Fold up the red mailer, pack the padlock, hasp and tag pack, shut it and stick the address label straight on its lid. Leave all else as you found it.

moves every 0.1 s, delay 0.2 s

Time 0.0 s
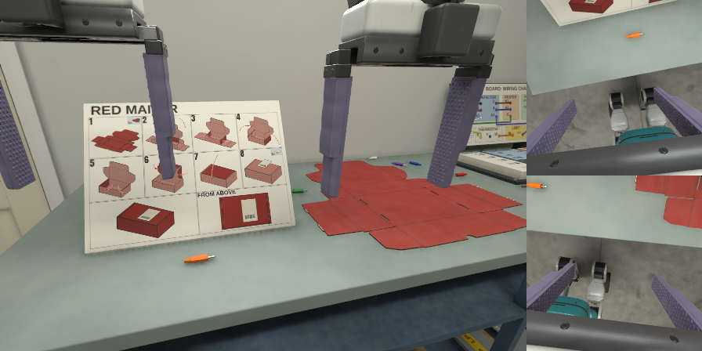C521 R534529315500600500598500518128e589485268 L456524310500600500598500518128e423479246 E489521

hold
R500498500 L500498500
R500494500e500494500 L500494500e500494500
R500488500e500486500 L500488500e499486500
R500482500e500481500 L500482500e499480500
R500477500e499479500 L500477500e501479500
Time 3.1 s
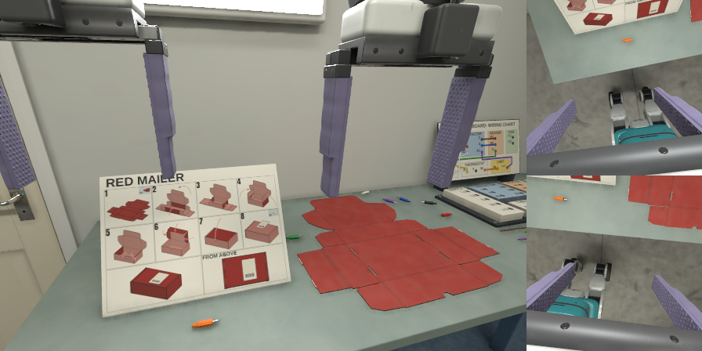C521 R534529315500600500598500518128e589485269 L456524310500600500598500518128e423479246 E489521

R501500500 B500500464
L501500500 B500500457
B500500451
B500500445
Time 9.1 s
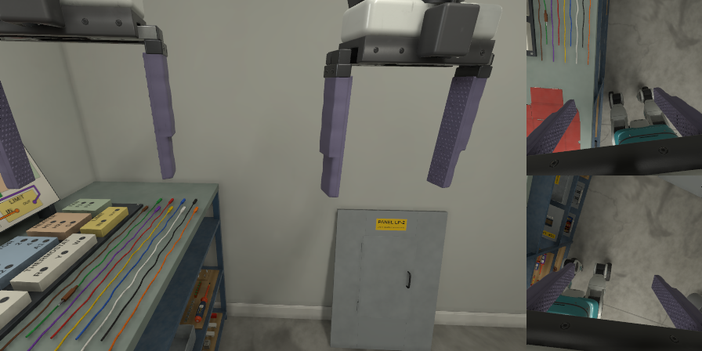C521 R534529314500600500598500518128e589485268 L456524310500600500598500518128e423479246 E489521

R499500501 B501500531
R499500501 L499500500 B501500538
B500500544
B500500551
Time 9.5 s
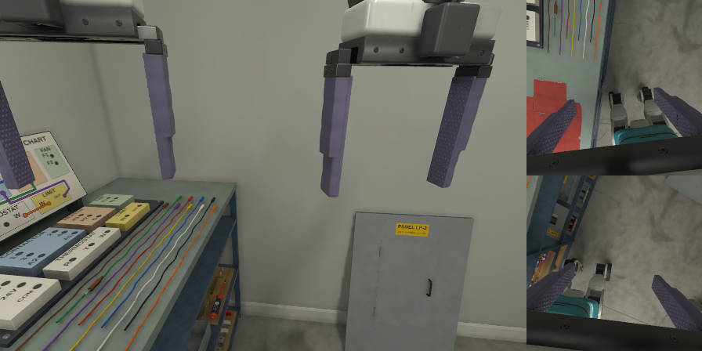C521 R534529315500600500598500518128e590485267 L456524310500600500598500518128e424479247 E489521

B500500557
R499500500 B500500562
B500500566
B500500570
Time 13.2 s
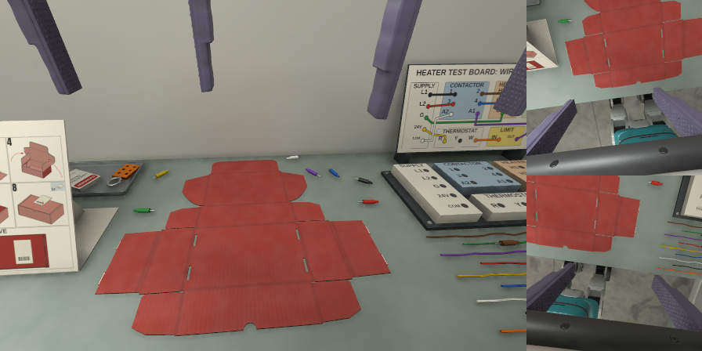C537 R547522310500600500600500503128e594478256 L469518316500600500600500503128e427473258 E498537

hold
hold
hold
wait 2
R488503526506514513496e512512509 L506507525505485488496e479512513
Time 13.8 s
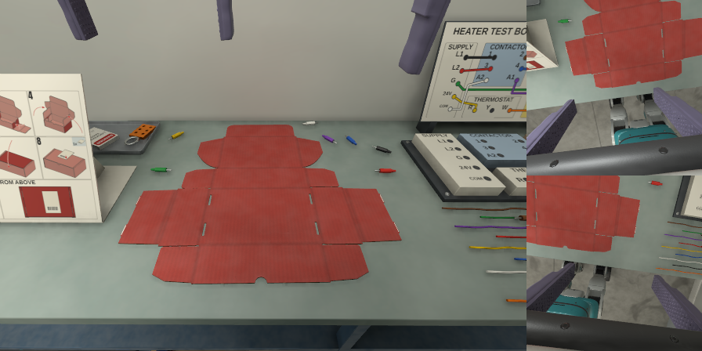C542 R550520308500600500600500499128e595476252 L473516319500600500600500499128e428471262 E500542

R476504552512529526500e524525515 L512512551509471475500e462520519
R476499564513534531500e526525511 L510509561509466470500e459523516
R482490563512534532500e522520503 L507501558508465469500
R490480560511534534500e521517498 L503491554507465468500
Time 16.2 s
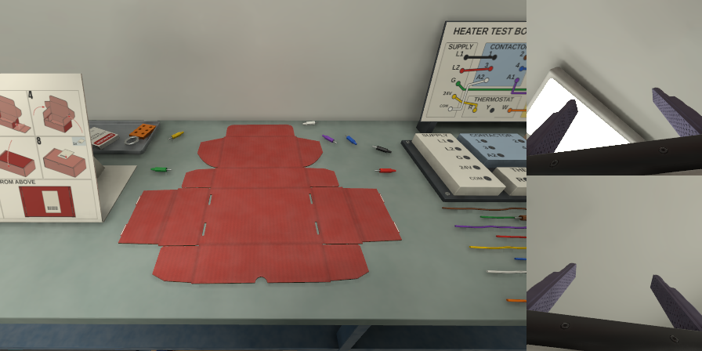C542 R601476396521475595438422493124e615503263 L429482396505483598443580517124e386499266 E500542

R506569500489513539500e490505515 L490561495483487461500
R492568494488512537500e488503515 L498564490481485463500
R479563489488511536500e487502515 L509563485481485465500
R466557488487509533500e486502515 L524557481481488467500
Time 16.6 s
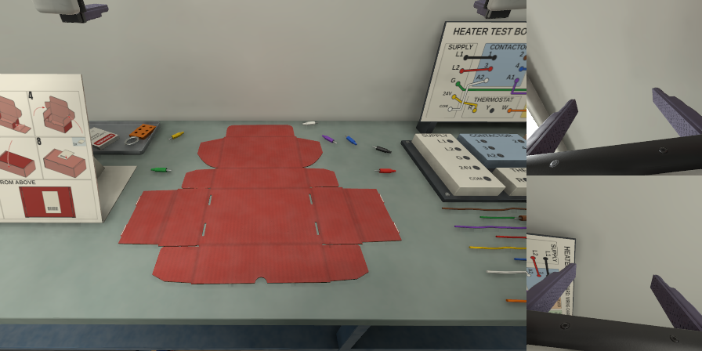C542 R606505397543510590498401512124e612506269 L422506395483512598501599488124e386502270 E500542

R455551488488506530500e485502515 L538552480482491470500
R450547486488504528500e486502513 L544547478482493473500
R451545481487505526500 L543545473482492475500
R459546471484510527500 L532545464479488475500
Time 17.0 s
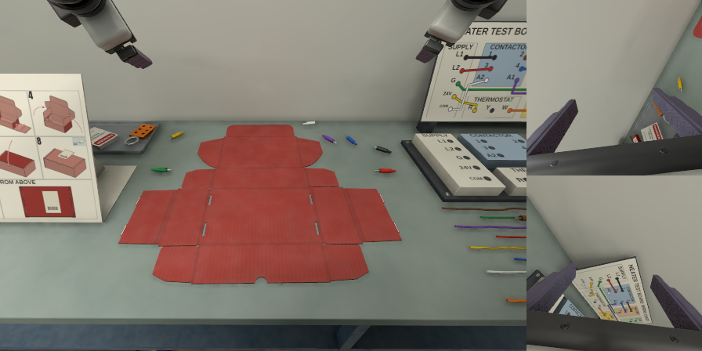C542 R589530392539546580547416526124e606507276 L435531387482548586550580466124e392502276 E500542

R469548461481514528500 L521546457476483475500
R474546453479517528500e499506504 L514544450474479476500e502504505
R475541447477519526500e500505503 L513539443473477478500e500503502
R473533441475520524500e500506503 L513532438472477481500e499504502
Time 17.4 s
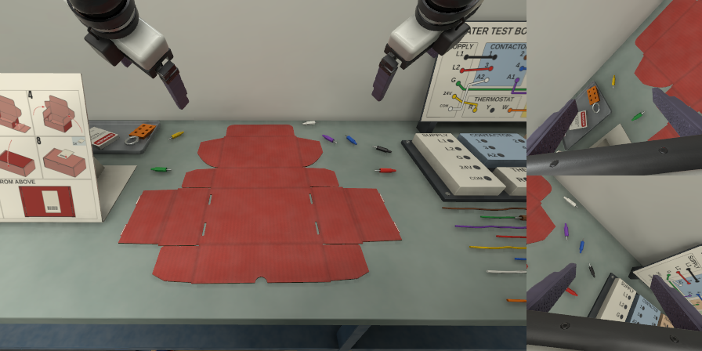C542 R572550378525577559581451531124e603510280 L447551369490578562582541461124e396504280 E500542

R471526438473520521500e500507503 L514526436471477484500e500505503
R471518436472519518500e499505503 L515517434470477487500e501504503
R473513440473517515500e501506502 L513512438471479490500e499505502
R485522463483511509500 L498520467482487494500e493511501
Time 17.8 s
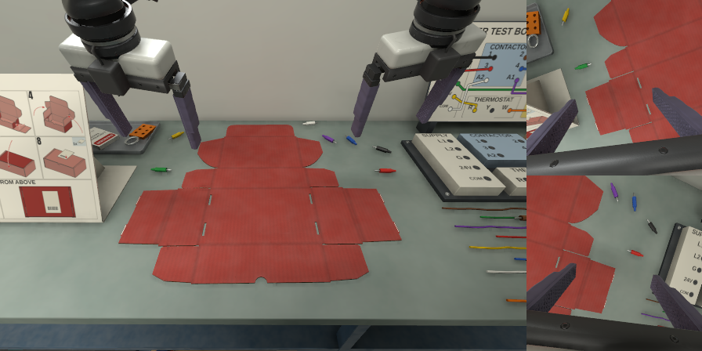C542 R559564352506598520599491513124e603513281 L454564342499598522599504485124e395506281 E500542

R499536488 L481532499e488517499
R506544499498500501500 L473539514498500500500e488519499
R506543501 L473539516
R505541501 L476538514
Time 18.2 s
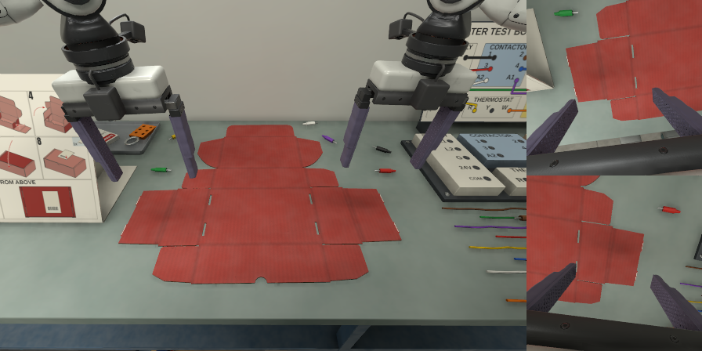C542 R554576338496600500600504500124e605517282 L450575331504600500600496501124e392511281 E500542

R503540500 L480538512
R503537500 L486538508
R502535500 L492538504e497513501
R500530500e500508501 L497534502
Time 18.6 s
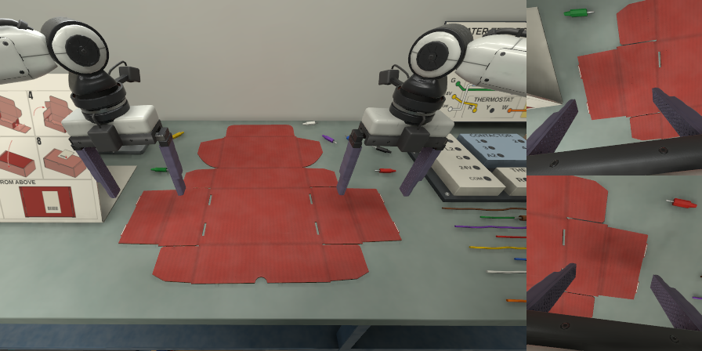C542 R556594338496600500600504501124e608526282 L441592337504600499600496500124e389519281 E500542

R500524500 L499529501
R500518500 L499523500
R500514500 L500516500
R500507500 L500508500
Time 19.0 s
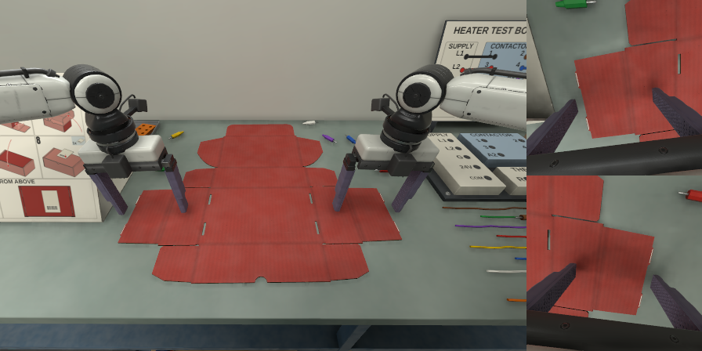C542 R557606338496600500600504501124e609530282 L440606338504600499600496500124e388525282 E500542

hold
hold
R500505500
L501504500
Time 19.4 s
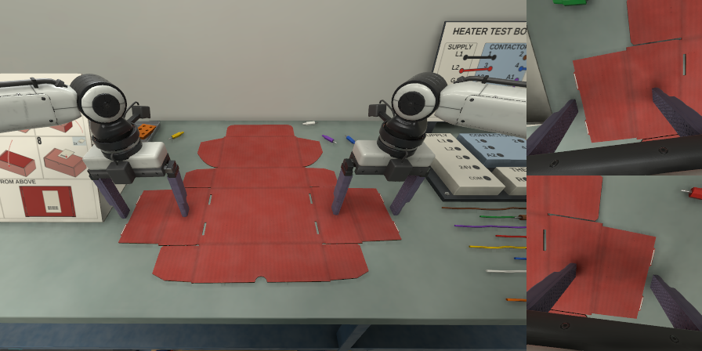C542 R556608339497600500600503501124e608531283 L439608338503600500600497500124e388526283 E500542

R497502499 L503502500
R494500498 L505500499
R492499498 L507499499
R492499499500501502500 L507499499
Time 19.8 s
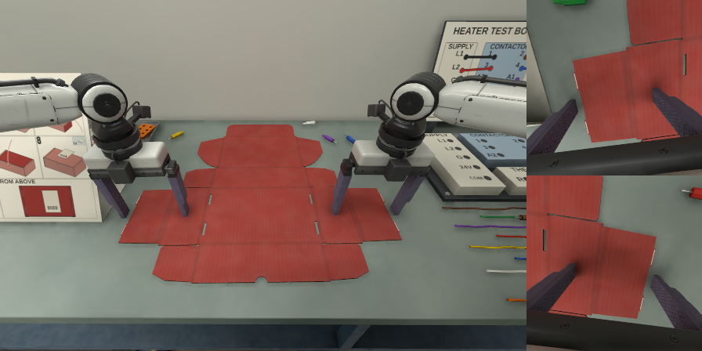C542 R556608338498600500600502501125e608531283 L440608338502600500600498500124e389526283 E500542

L505499500
R498499500
R499496500 L501496500
R498492500 L502492500
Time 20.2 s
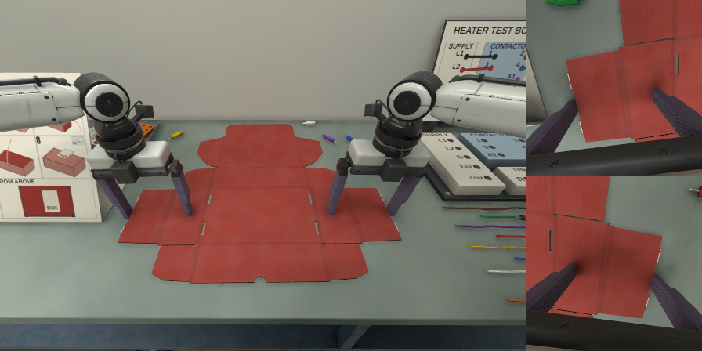C542 R554608338496600500600504500124e607531283 L442608338504600500600496500124e389526284 E500542

R496488500 L505488500
R493486500 L507486500
R491484500 L509484500
R489484500 L511484500
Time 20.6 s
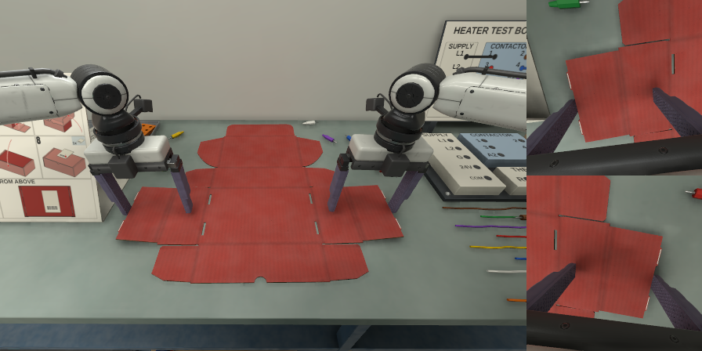C542 R554604338496600500600504500126e607530283 L442604338503600500600497501125e389525283 E500542

R486484500 L513484500e505490502
R484485500 L515485500
R482486500 L517487500
R481489500 L518489500
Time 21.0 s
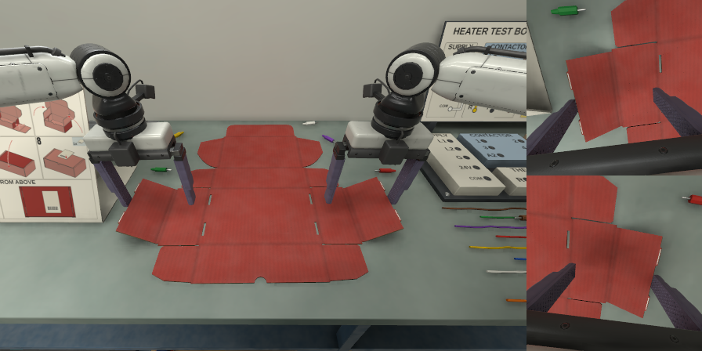C542 R550597338497600500600503500126e605527284 L445597338502600500600498501126e391522284 E500542

R481491500 L520491500
R481494500 L519494501
R482499500 L518499500
R482502500 L518502500
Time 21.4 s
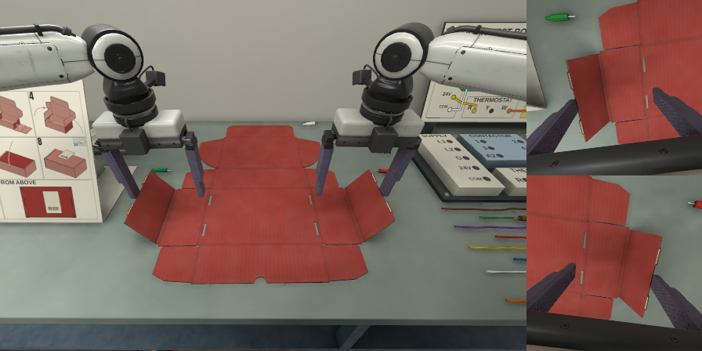C542 R544591338498600500600502500125e601525287 L452591338502600500600498501125e395519287 E500542

R479502500500499506500 L521503501500500494500
R475502500499499509500e499504501 L524503501500500491500
R474506500499500510500e499504501 L526505501499501489500
R475509500499500510500 L525509501499501489500e499507501
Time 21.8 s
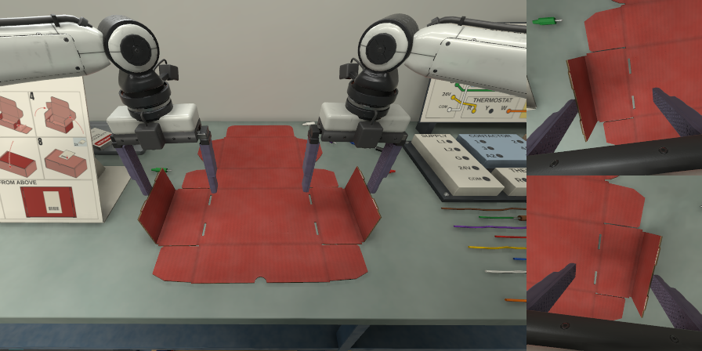C542 R537589338495600501600505500125e597524290 L459589338504600501600496501125e399518289 E500542

R478513500499500510500 L522513501500500490500
R481516500499500510500 L519517501500500490500
R485520500499500509500 L515520501499500490500
R487518501500500509500 L513519501500500491500
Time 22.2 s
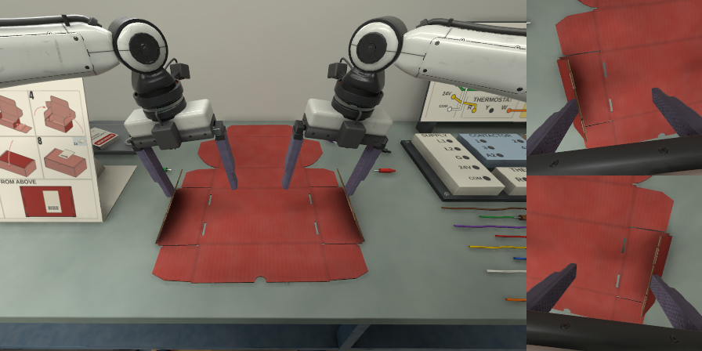C542 R526589338483599500599517500123e595524291 L470589338516599501599484500122e401519290 E500542

R492508501 L509508500
R497503500500500503500
hold
R499500500 L500501500500500499500
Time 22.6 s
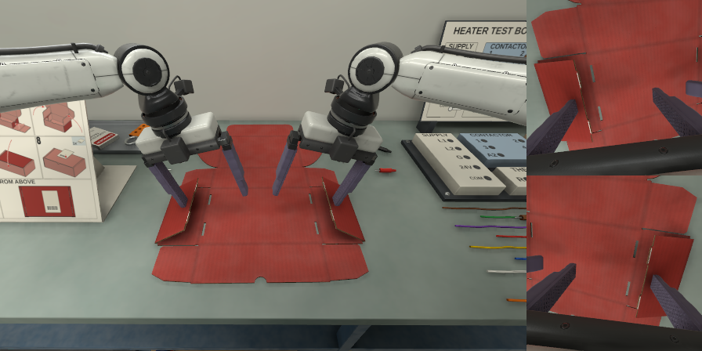C542 R522595338475597500597525500124e597529290 L474595338525597500597475500124e399524290 E500542

hold
hold
R499482500500500498500 L502482500500500502500
R499464502500500495476 L502464502500500505476
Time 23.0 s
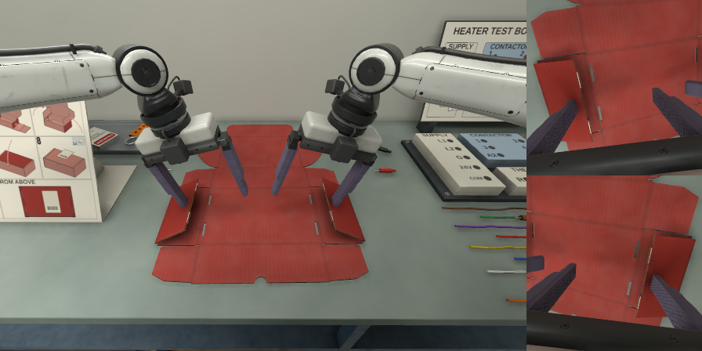C542 R522595338474597500597526500124e597530290 L474595338525597500597475500124e399524290 E500542

R503462509501500492500 L496462509500500508500
R510474518500500490500 L489473519499500510500e524482507
R514491533500500490500 L485491533499500510500e529492511
R516507544500500491500 L484507543500500509500e533503514
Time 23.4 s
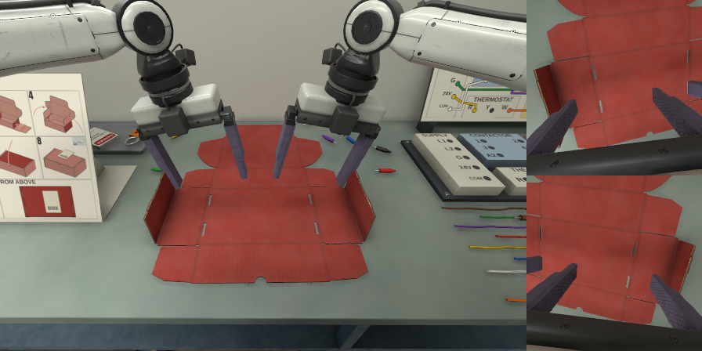C542 R523582341483599500599517500110e592523292 L473582341516599500599484500118e404518291 E500542

R517519545500500493500 L482520544501500506500e529511514
R518527540501500496500 L481527540501500504500
R518533531501500498500 L481533531
R517537522 L483537521
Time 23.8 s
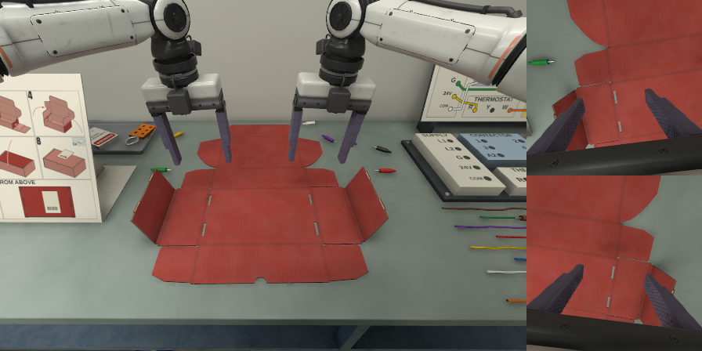C542 R530586358495600499600505500100e578523297 L466586358506600499600494500100e417518296 E500542

R513538511 L486537510
R509535502e508514500 L492534502
R504527498e508509499 L496527498
R500518498 L499519498
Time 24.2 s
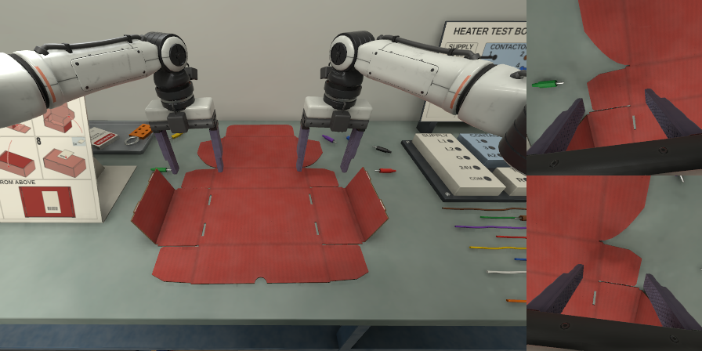C542 R536602365495600499600505500100e573532299 L459602365505600499600495500100e421528300 E500542

R499510499 L500510499
hold
hold
R497501500 L503501499
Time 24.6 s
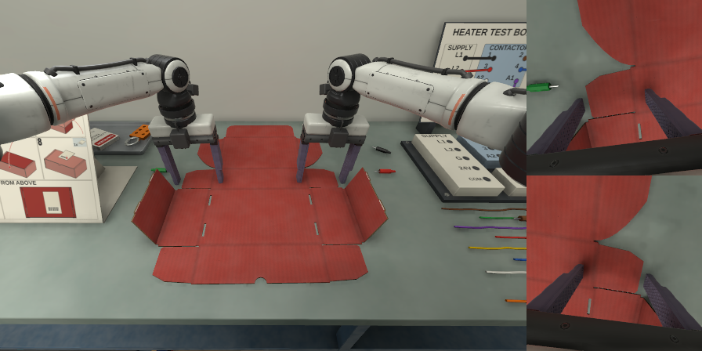C542 R536609365496600500600504500100e575535299 L459609365504600500600496500100e419532300 E500542

R494501500 L506501499
R492500500 L507501500
R493500500 L506500500
R497500500 L504500500
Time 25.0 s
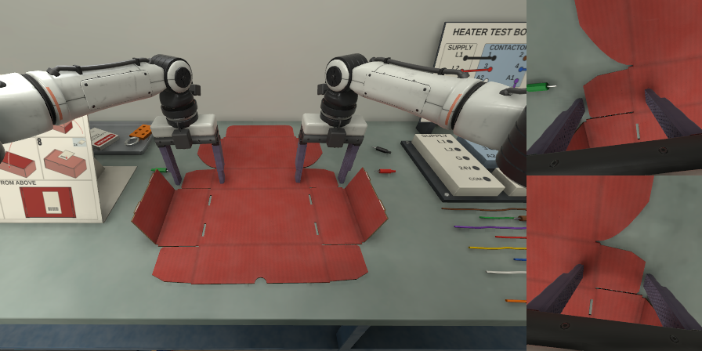C542 R535609365496600500600504500101e574535299 L460609365504600500600496500100e420532300 E500542

R499499500
R498496500 L503496500
R498492500 L503492500
R496489500 L504488500
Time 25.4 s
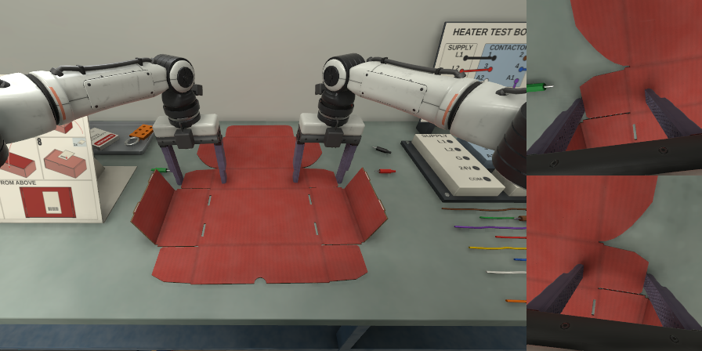C542 R534608365496600500600504500101e573535299 L461608364504600500600496500101e421532300 E500542

R494486500 L506486500
R492484500 L508484500
R490484499 L511483500
R487484499 L513483500e510489501
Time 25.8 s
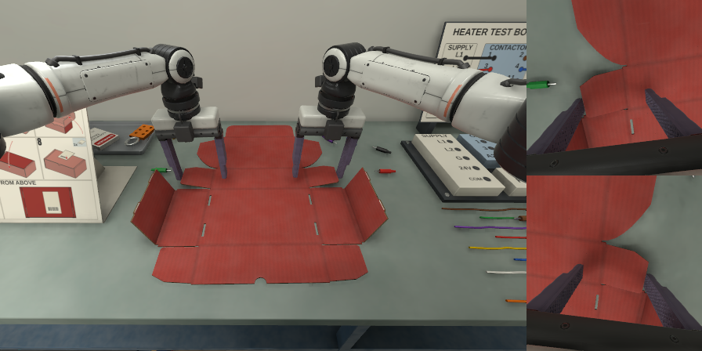C542 R533603365497600500600503500102e573533299 L462604364503600500600497501101e421530300 E500542

R485484499 L515484500
R483486500e488491500 L518485500
R482488500 L519487500
R481491500 L520491500
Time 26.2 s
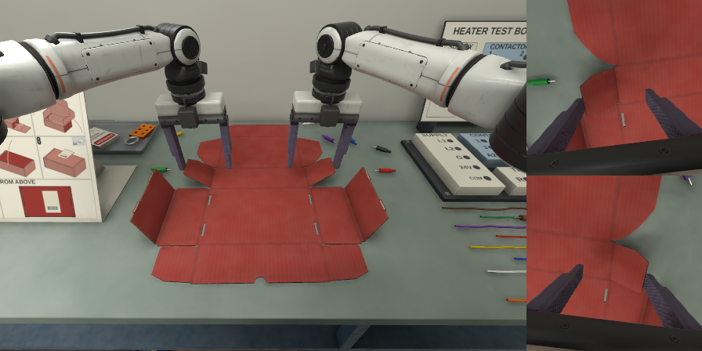C542 R529595365497600500600503500101e569530300 L466596365503600500600497501101e425526300 E500542

R482494500 L518494500
R487498500 L513498500
hold
R497503500
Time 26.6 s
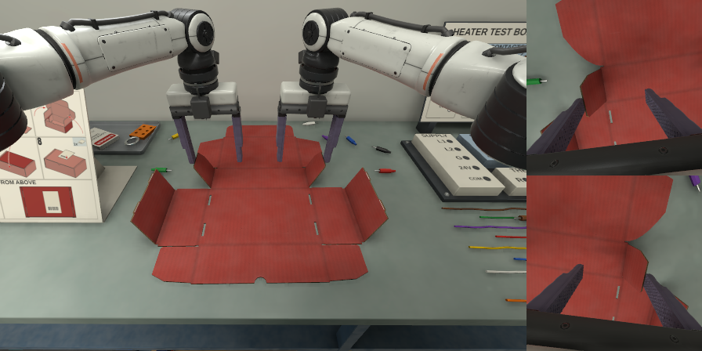C542 R523591365497600500600503500101e563527300 L472591365503600500600497500101e431524301 E500542

R498503500500500502460 L503503500500500498460
R498503500500500502460 L503503500500500498460
R498503500500500501460 L503503500499500499460
R497505500499500501460 L504505500499500498460
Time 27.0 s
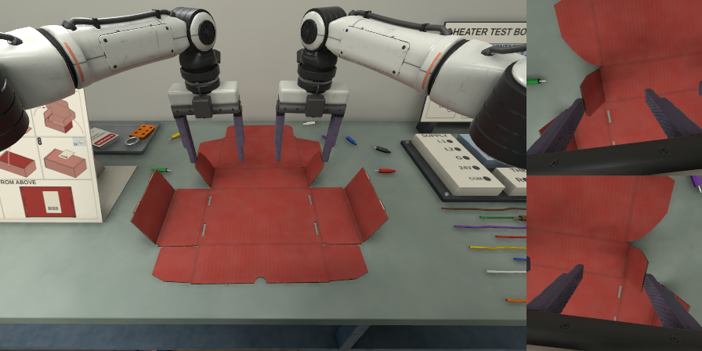C542 R522591365497600500600503500100e563527300 L473591365503600501600497501100e431524301 E500542

R498507500499500502460 L503507500499500498460
R499508500499500502465 L501508500499500498460
L501508500499500499460
R500505500499500500500 L501508500499500499460
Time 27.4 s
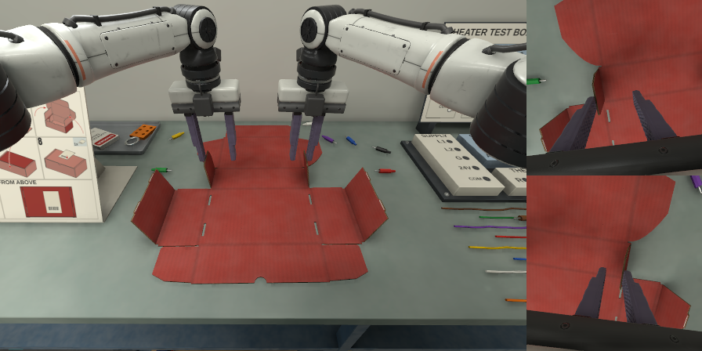C542 R522590365496600501600504500018e563527300 L473590365503600500600497501061e432523301 E500542

L501508500499500499476
hold
R500505500500500501500 L500505500500500498500
R493507500500500507500 L507507501500500493500
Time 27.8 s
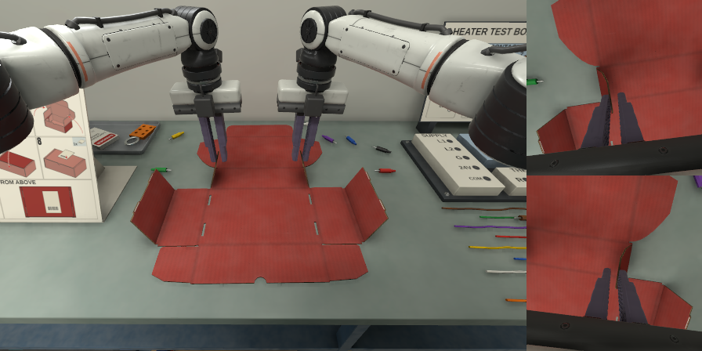C542 R521590365495600500600505500013e562527300 L474590365504600500600496500013e432524301 E500542

R485510500499500512500 L515510501500500487500
R483514500499500514500 L518514501500500485500
R483516500499500515500 L515516501500500485500
R485517500500500513500 L515517500500500487500
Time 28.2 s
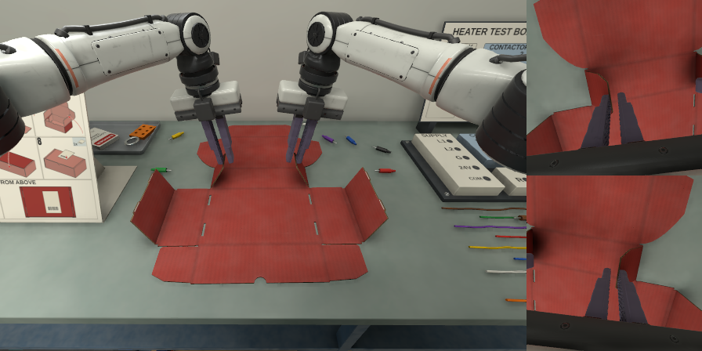C542 R516592365483599500599517501013e565529300 L479592365517599500599483500013e428526301 E500542

R487517500500500510500 L513516500500500490500
R491517500500500508500 L510517500500500493500
R494516500500500505500 L507516500500500495500
R497510500 L503510500500500497500
